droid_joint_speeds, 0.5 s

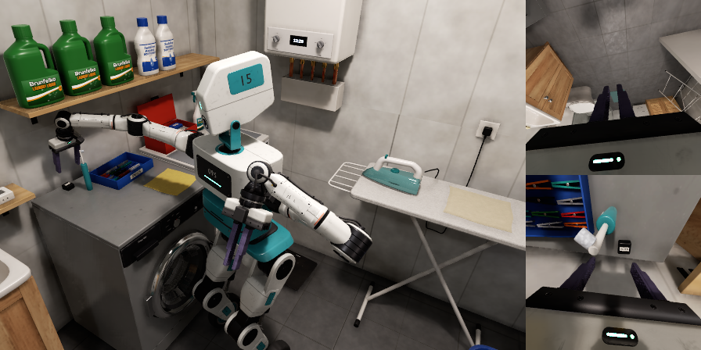R joints 106 70 -102 38 80 -84 42, 432 -772 112, 7 -28 -96, 96 28 -1, 84. L joints 116 83 -67 143 102 -109 74, 324 333 246, 49 14 -86, -26 97 0, 18. Torso joints 325. Base. Camera 752 892 939, -59 -62 -51, -74 68 3

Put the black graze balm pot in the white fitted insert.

[-0.24, -0.17, 0.07, -0.18, 0.13, 0.16, -0.17, 0.34, 0.00, 0.01, 0.00, 0.00, 0.00, 0.00, 0.00, 0.86, 0.000, 0.000, 0.000, 0.000]
